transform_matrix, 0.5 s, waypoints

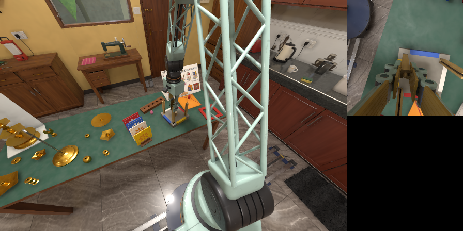R 613 -83 971, 0 0 -100, 97 23 0, 17. Camera 51 177 1585, 60 -28 -75, -42 -91 0
matrix: -0.226 0.974 -0.001 0.613 0.974 0.226 0.004 -0.083 0.004 0.000 -1.000 0.971; gripper: 0.017

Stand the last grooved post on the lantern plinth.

matrix: -0.226 0.974 0.002 0.615 0.974 0.226 0.003 -0.084 0.002 0.002 -1.000 0.960; gripper: 0.000
